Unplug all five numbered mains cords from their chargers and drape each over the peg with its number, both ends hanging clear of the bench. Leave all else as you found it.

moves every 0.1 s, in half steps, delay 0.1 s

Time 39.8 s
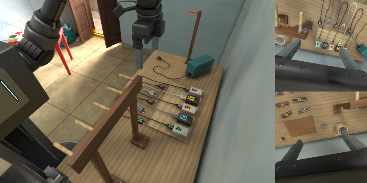C546 R464572248500600500546500589110e401515257 L507572357500600500546500589110e456508394

hold
B500500506
B500500520
R500500502 L498500502 B500500539
B500500554
R502498510 L500500510 B500500562
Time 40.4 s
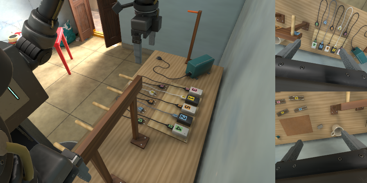C546 R472572259500600500538500593110e409515262 L504572372500600500537500593110e450508405

B500500561
B500500554
B500500538
L500498492 B500500519
R500502492
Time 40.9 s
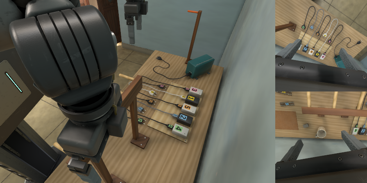C546 R483572281500600500522500598110e420515274 L496572398500600500522500598110e438508420

R500502492 L502500492
hold
hold
hold
hold
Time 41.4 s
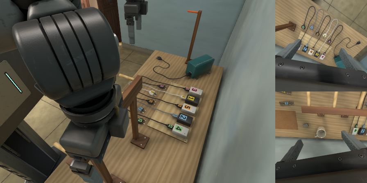C546 R483572280500600500522500598110e420515273 L497572397500600500522500598110e438508420

hold
hold
R498500496 L488516500500512498494e489500526
R496500494 L474538499498528496483e478502555
R490498488e489488478 L458566494496552490500e475516587
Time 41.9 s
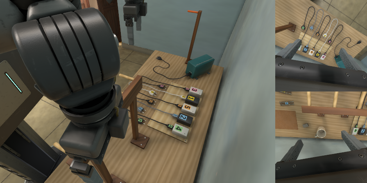C546 R483573279500600500522500598110e420514272 L495576396501600500530500595099e436508424

R487498481e483484471 L450586488495572486483e484536601
R485498473e477480463 L455598482497586484500e504560600
R483500467e476480459 L467596477499590482491e519568581
R482500461e472478455 L483590471501590480500e530570557
R478502455e472480455 L493586466503590478491e533562537
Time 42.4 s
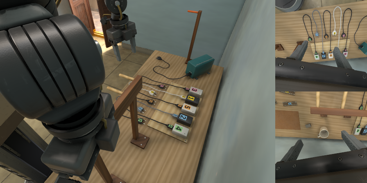C546 R479572273500600500522500598110e414510263 L485598392513599493584492553073e438521445

R474498453e472482453 L503582464507590476500e541562522
R472500451e474488451 L512576460509588476491e542554508
R472498449 L522572459511588474500e540546494
R472500445 L530568457513588472491e539538486
R472500445 L536564455517588471500e539532480
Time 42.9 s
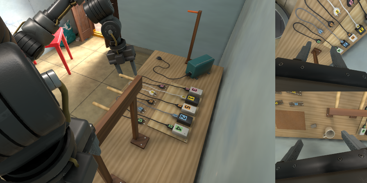C546 R473572260500600500522500598110e407507251 L489618382526596486593471478045e448534446

R470500445 L540560456519586471491e545548480
R470500445 L544556454521584471500e547556478
R470500447 L550554454523584469500e543548474
R472500449 L558550452525584467500e537536465
R472500449 L560548452527582465500e536534461
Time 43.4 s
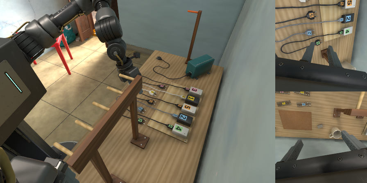C546 R465572247500600500522500598110e400505240 L500632371538590480544463418036e459545439

R474500451 L564548447529582463500e536536457
R476498455 L570548445531580463500e538548457
R478500459 L578550443533578463500e538558457
R479500465 L584552439533574463500
R485500471 L578548443529560471500
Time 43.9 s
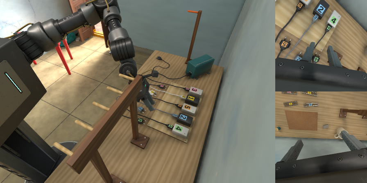C546 R459572236500600500522500598110e394505233 L518644356548584474472486405036e468557427

R487500475 L570540449523544481500
R491500482 L552528462514524491500
R492500490 L535520473
R496498496 L521510487500502498500
hold
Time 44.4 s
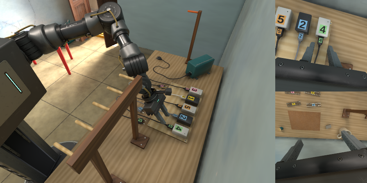C546 R457572232500600500522500598110e392505231 L530652347550582473452500412036e472563416

hold
hold
hold
L506512496
L512526492
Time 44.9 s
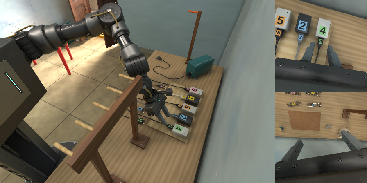C546 R457572232500600500522500598110e392505231 L530652347550582472452500412036e472564416

L518544491e511548486
L522550491e508552488
L518546493
L510530494
L502514496
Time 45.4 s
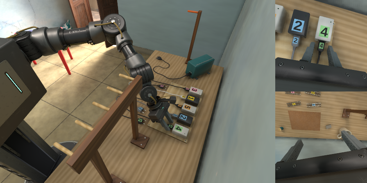C546 R457572232500600500522500598110e392505231 L534662345550582472452500412036e474573412

hold
hold
L500500502500498500463
hold
hold
hold
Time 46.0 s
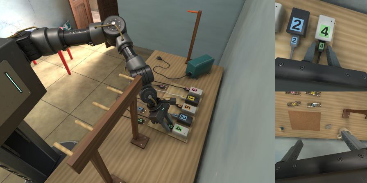C546 R457572232500600500522500598110e392505231 L534663345550582473452500412018e474574412

hold
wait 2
L494498502
L488498506
L478498511
L469498515500502500500
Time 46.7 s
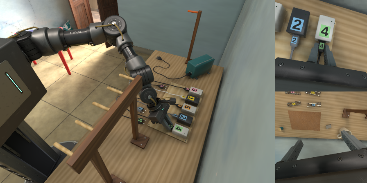C546 R458573232500600500522500598110e392505231 L534663345551581472453500412017e474574413

L467502515
L469506515502502502519
hold
L498504500
L504502498500500502500
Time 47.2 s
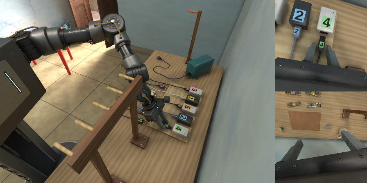C546 R457572232500600500522500598110e392505231 L529664348551582473452500412036e474574416

L502496498
L500474502
L504456506
L527452527
L548466548
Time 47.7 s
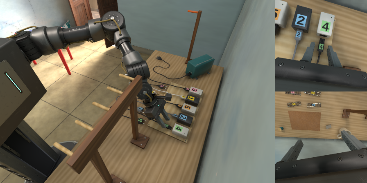C546 R457572232500600500522500598110e392505231 L532657349551582472452500412036e473570418

L564490563
L560510560
L538528540
L515534515
L502532500
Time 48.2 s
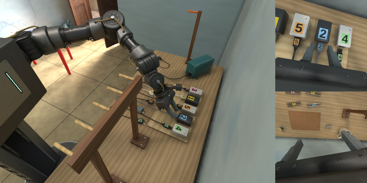C546 R457572232500600500522500598110e392505231 L543660361550582472452500412036e472574422

L500522498
L498512500
hold
hold
L500498500
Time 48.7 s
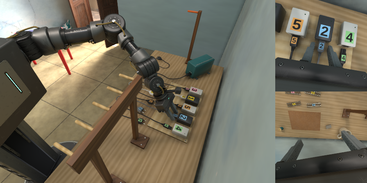C546 R457572232500600500522500598110e392505231 L543663360550582472452500412036e473576421

hold
hold
L500500500500500500464
hold
hold
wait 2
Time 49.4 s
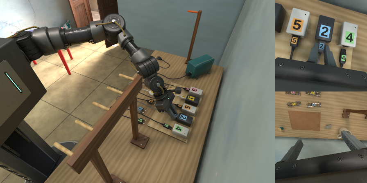C546 R457572232500600500522500598110e392505231 L543663361550582472452500412017e473576421

L494500504
L488500508e498492508
L478500511
L467500515
L465502517
R494496504 L469506517502502504519
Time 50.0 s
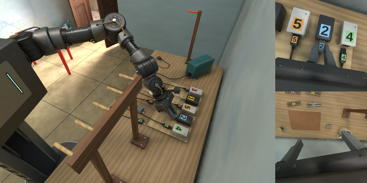C546 R458573232500600500522500598110e392505231 L541663361552581472453500412017e472575425

hold
R502502498 L500506500
hold
hold
hold
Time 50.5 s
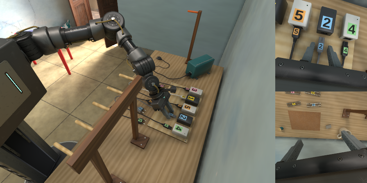C546 R458573232500600500522500598110e392505231 L538665363550582472452500412036e471575426

L498492502
L502476502
R500500500 L508458506
L527452525
L548462548e491498524
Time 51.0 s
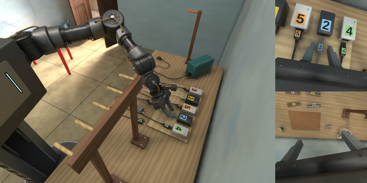C546 R457572232500600500522500598110e392505231 L539659364550582472452500412036e471571427

L562488562
R502500502 L560512560
L540530540
L515534515
L500530500
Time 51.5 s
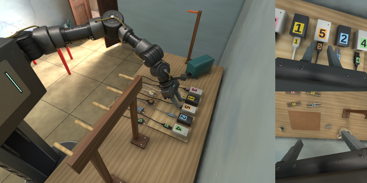C546 R457572232500600500522500598110e392505231 L552659376550582472452500412036e471577428

L498520498
L500510500
L500504500
hold
hold
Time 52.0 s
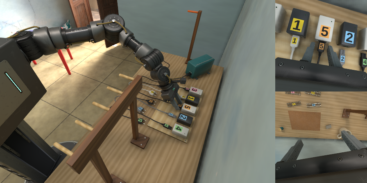C546 R457572232500600500522500598110e392505231 L551663376550582472452500412036e471579428

hold
L500500500500500500464
hold
hold
hold
hold
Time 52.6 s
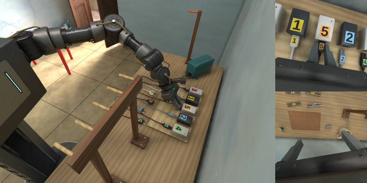C546 R457572232500600500522500598110e392505231 L551663376550582472452500412017e471579428

hold
L496500502
L490500506
L482500509
L471498515
L465500517
R494496504 L467504517
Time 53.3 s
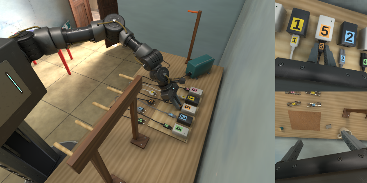C546 R458573232500600500522500597110e392505231 L550663376552581472452500412017e470578432

L477506513502500502519
hold
R504502496 L502504498
L502502496
hold
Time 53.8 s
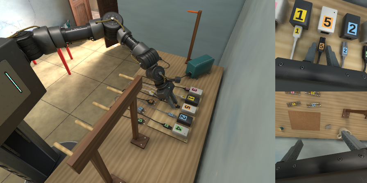C546 R458572232500600500522500598110e392505231 L547664379551582473452500412036e469578433

hold
L500486502
L504464502
L517452515
R498500500 L539456538
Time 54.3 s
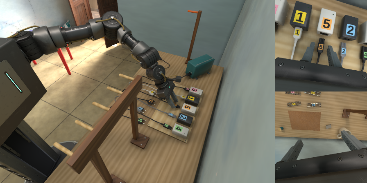C546 R457572232500600500522500598110e392505231 L547661379551582473452500412036e469576434

L556476556
L564500563
L550522550
L527534527
L506534506
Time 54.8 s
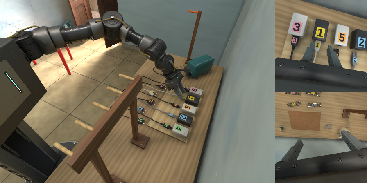C546 R457572232500600500522500598110e392505231 L560658391550582473452500412036e470579431

L498526500
L500514498
hold
L500502500
hold
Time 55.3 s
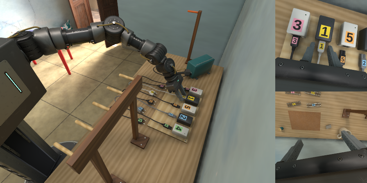C546 R457572232500600500522500598110e392505231 L560663391551582473452500412036e470581430

hold
L498500500500502500464
hold
L494500504
L488498508
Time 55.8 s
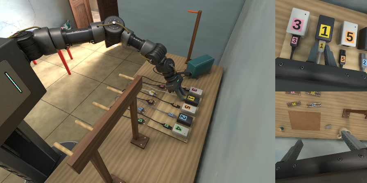C546 R457572232500600500522500598110e392505231 L560663391551582472452500412017e470581431

L478498511
L469500515500500502500
L467502517
L469506517500500504519
hold
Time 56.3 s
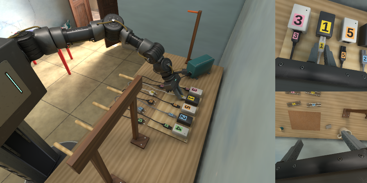C546 R457572232500600500522500598110e392505231 L555664394551582472452500412017e468581436

L500504498
hold
L500496498
L500474502e500476500
L506454508e498466502
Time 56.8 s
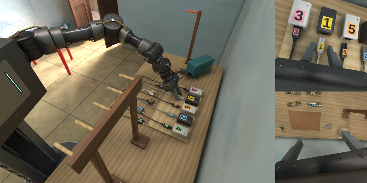C546 R457572232500600500522500598110e392505231 L555663394550582472452500412036e468579436

L527452525
L548468548
L564488561
L562510560
L539528538
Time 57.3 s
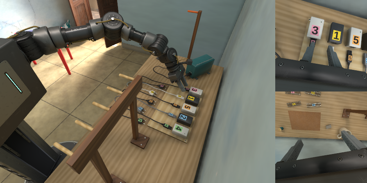C546 R457572232500600500522500598110e392505231 L566657405550582472452499412036e470580430

L515536515
L502532500
L498522500
hold
hold
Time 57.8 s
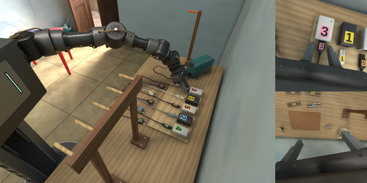C546 R457572232500600500522500598110e392505231 L568663407550582472452499412036e471586426

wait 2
L500500500
L500500500500500500464
hold
L498500502
L492500506
L484498509
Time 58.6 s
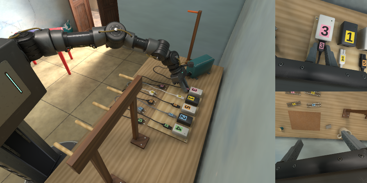C546 R457572232500600500522500598110e392505231 L568663407550582472452500412017e471586427

L475498515
L469500517
L469504519
L473506515502500502519
R498498504
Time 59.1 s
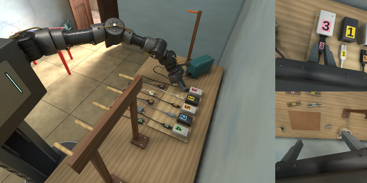C546 R457572232500600500522500598110e392505231 L563664410551582472452500412021e468584434

R502502500 L500504498
hold
L498490498
L492472504
L477454513502502504500
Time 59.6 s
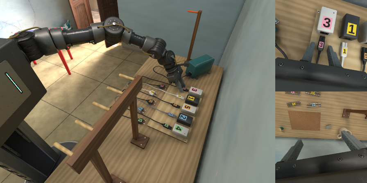C546 R457572232500600500522500598110e392505231 L563662410550582473452500412036e468582435

L457444526506502510500
L436450540511502518484e476446543
L418470551513504523500
L406492558515504527500e474472541
L401506564517504531500e475478537
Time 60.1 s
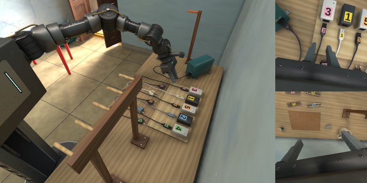C546 R457572232500600500522500598110e392505231 L547653420538590479450501413020e462571447

L401512564519504533500
L401512564519506533500e481490525
R500500498 L397510564517506531500
L399510564517504531500
L406510560515502527500
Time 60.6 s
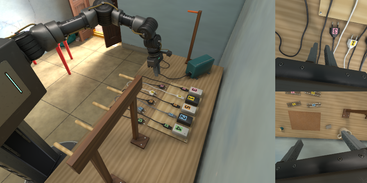C546 R457572232500600500522500598110e392505231 L522655436513599493447501415020e456568455

L418510551513502523500
L432508543509502516500
L453506530506502512500
L471504519
L488502508
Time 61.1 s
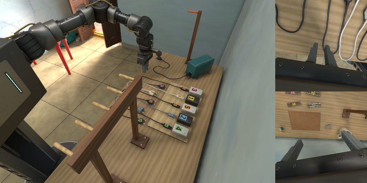C546 R457572232500600500522500598110e392505231 L508657446501600499445500416020e452567460

hold
hold
hold
L496512496502494500500
L494528492502488500500
L492542490500482500500
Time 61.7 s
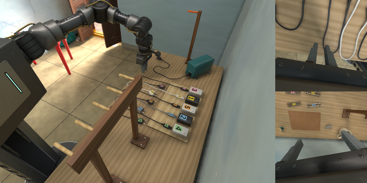C546 R457572232500600500522500598110e392505231 L507660445500600500449500414020e452569460

L494548492500480500500
L496542496500486500500
L500530498
L500514500
hold
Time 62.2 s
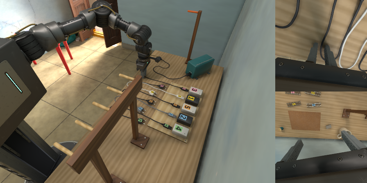C546 R457572232500600500522500598110e392505231 L506668444500600500457500410020e453573460

L500502500
L500502500500500500480
hold
hold
hold
hold
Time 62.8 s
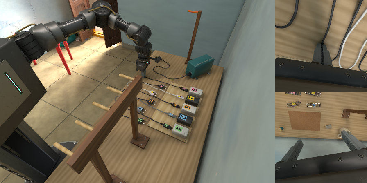C546 R457572232500600500522500598110e392505231 L506668444500600500457500410003e453573460

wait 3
L508482498
L516456495
L527422485498502496500
L533398479494504490500
L539380476493508486500e488440500
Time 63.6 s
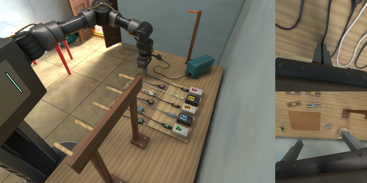C546 R457572232500600500522500598110e392505231 L510658442502600499456500410003e452567459

L541374478491514482500e484438501
L543370478489518480500
L541372478487520479500
L543370476487522479500
L543372476487524479500
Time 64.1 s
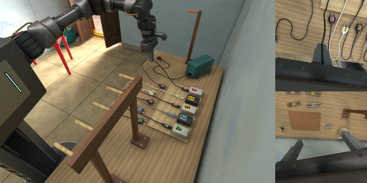C546 R457572232500600500522500598110e392505231 L520626437517598488444500417003e448553459

L541372476489526484500
L537372471490526488500e510430446
L528374461496526492500e513416424
L512378450500526496500e509416416
L485388433502528496500e493422436
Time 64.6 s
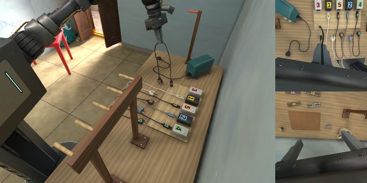C546 R457572232500600500522500598110e392505231 L529595429524594476428501431003e450536445

L457406420502528498500e473432467
L429438413502528498500e452446506
L413462411502530498500e449462530
L402484408500530498500e452484544
L400494408500532498500e462496543
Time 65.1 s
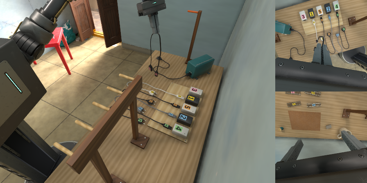C546 R457572232500600500522500598110e392505231 L514577409521594473413505451003e440524446

L397500410500532498500e469502535
L397500410500532498500e477500525
L395502410500530498500e483498515
L396500408500530498500e488494506
R500500500 L400500404500532498500e496492494
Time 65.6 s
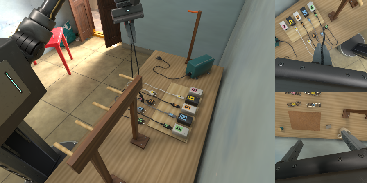C546 R457572232500600500522500598110e392505231 L489577386516594469403508476003e434523451

L406502400500532498500
L414502393498530498500
L424502387498530498500
L431500383498530498500
L435500379498528498500
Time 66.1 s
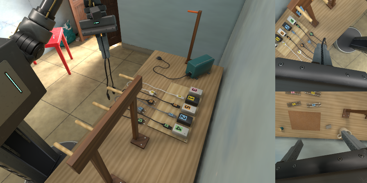C546 R457572232500600500522500598110e392505231 L467577361510594467401511502003e438518441

L435500377498528498500
L435502375498528498500
L435500375496526498500e518474401
L435500375496524498500e512474396
L435500377496524498500e506478392
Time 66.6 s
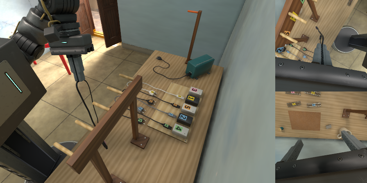C546 R457572232500600500522500598110e392505231 L451577331504593465404514525003e442511417

L437500377498524498500
L451500374496522498500
L471502371496520498500
L515506386496518498500
L556508404498514498500
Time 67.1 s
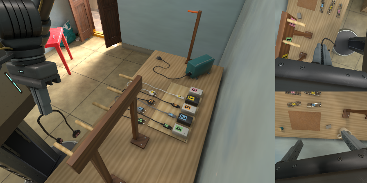C546 R457572232500600500522500598110e392505231 L439577300499593464411516543003e442509388

L577510431496508500500
L576512453
L559510470
L543508480
L522504489500500498500
